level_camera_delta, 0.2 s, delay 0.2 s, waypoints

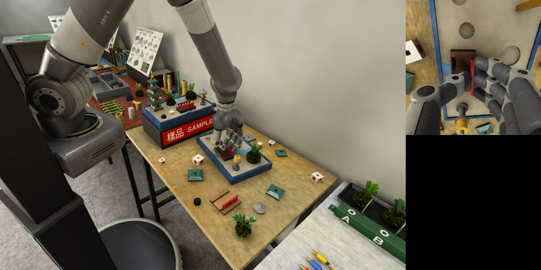R 101 510 674, 9 99 5, 89 -10 44, 1, tips 0 -14 176, 30 10 178, 0 10 178, -30 11 178. Base. Camera 581, 0 56 83, 100 0 0

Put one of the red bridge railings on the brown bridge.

R500500500500500500505t500498500i500503500m500503500r500502500 B500500499
